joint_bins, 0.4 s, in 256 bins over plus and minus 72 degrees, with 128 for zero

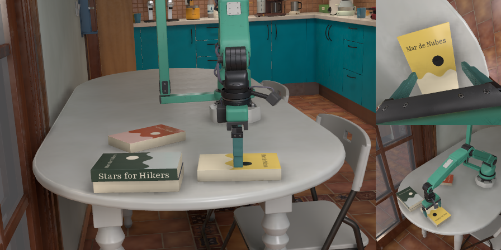R joints 10 52 65 69 -90, 570 -100 58, -11 2 -99, 98 -17 -11, 110. Camera 1761 -321 420, -97 9 -24, 10 99 -4

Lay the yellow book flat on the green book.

128 126 137 121 128 255
